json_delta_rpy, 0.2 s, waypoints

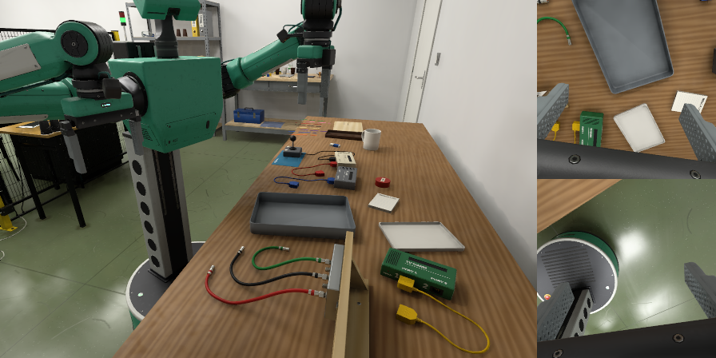R 392 -424 299, 0 0 -100, 0 -100 0, 110. L 606 21 381, 0 0 -100, 0 100 0, 110. Base. Camera 982 -703 511, -53 74 -41, 81 58 0

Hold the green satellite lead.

{"right": {"position": {"x": 0.7, "y": -1.1, "z": -0.7}}, "left": {"position": {"x": 0.8, "y": -1.2, "z": -0.4}}, "base": {"forward": 12.0, "left": -59.6, "turn_left": 2.5}}
